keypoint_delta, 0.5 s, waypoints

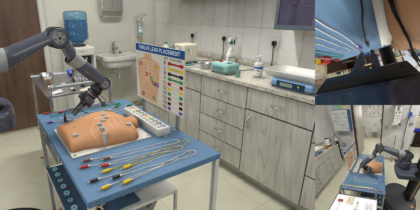R -453 505 1362, -67 67 -32, 43 0 -91, 21. Base. Camera 563, 0 32 95, 100 1 0

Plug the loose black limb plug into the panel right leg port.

R476540482490488499488488498 B500500500
